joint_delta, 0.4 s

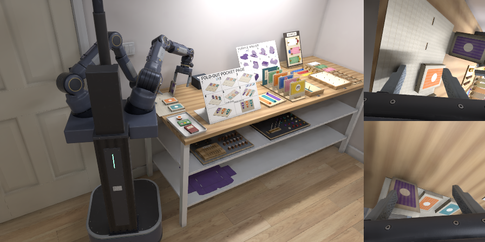R joints 10 69 -57 49 35 89 -6, 503 -443 87, -31 25 -92, -63 -78 0, 98. L joints -51 77 -3 98 5 -26 74, 391 -268 40, 40 -61 -68, 37 -57 73, 64. Torso joints 572. Base. Camera -1334 -166 945, 83 -13 -53, -14 -99 2

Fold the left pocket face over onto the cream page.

R395459501638452375375500 L502505501497498499500501 B500500500
